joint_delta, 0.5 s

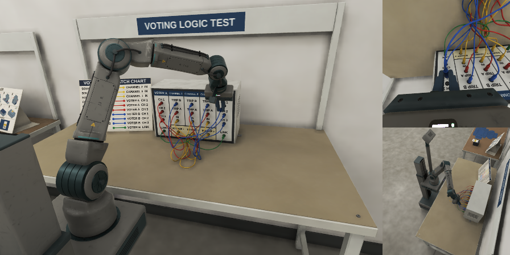R joints 1 29 -54 89 55 62 -71, 573 -319 214, 52 2 -86, -2 100 1, 11. Torso joints 454. Base. Camera -413 -493 544, 88 28 -39, 29 -96 -4

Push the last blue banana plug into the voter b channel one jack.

R514533517460515497518489 B500500500
